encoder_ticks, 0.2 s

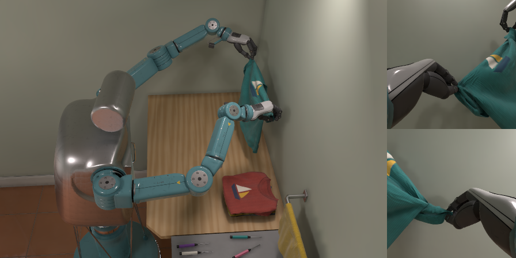R joints 98 4 -64 70 23 -66 53, 722 29 1152, 57 10 -82, 81 14 58, 2, tips 16 44 122, 22 60 125, 4 60 124. L joints 109 46 -67 37 118 -57 -47, 723 405 1187, 50 -29 -82, -71 41 -57, 0, tips 15 -43 123, 21 -56 125, 4 -52 123. Torso joints 246. Base. Camera 241 -1049 2220, 11 70 -71, 99 -14 2
3166,2096,1324,2844,2304,1298,2650,2,16,44,122,22,60,125,4,60,124,3294,2568,1282,2467,3394,1395,1514,0,15,-43,123,21,-56,125,4,-52,123,246,0,0,2048

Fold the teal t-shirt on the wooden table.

3166,2096,1324,2844,2304,1298,2650,0,17,55,116,20,49,121,4,56,122,3293,2569,1282,2468,3394,1395,1515,0,17,-59,116,20,-43,120,5,-49,122,246,0,0,2048
